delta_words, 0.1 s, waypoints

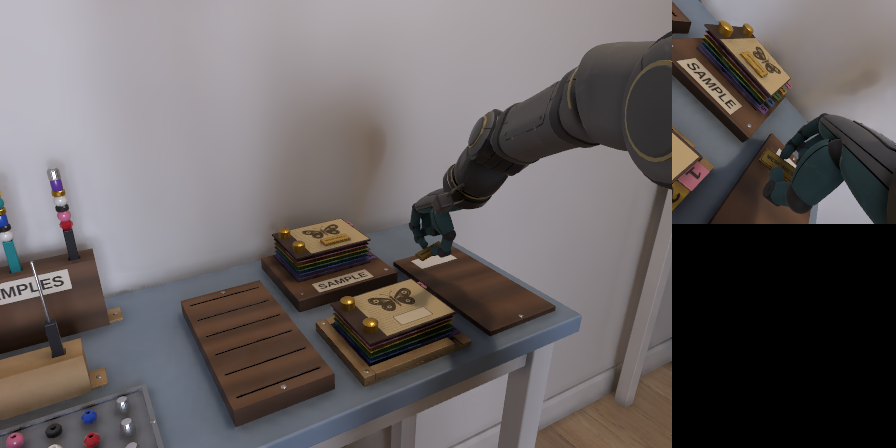R 132 345 677, 0 100 1, -47 -1 88, 7, tips 15 25 91, 15 51 92, 5 38 53. Base. Camera 399, -1 40 92, 100 2 0

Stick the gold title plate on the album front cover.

R left 37 up 10 near 120 ccw 1 close 7t500506497i501493497m500500499 B500500500
